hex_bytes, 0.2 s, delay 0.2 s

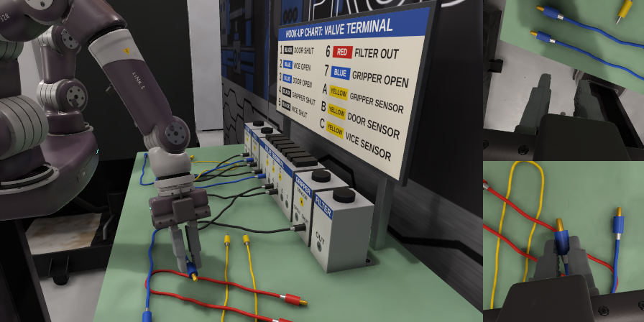R -96 357 449, 16 93 -34, -91 1 -41, 14. L -409 284 1203, 0 100 1, 41 1 -91, 30. Base. Camera 448, 0 35 94, 100 1 0

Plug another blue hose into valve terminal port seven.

73C60571B8DE81C5C3FEE800800800800800800AF0800800800
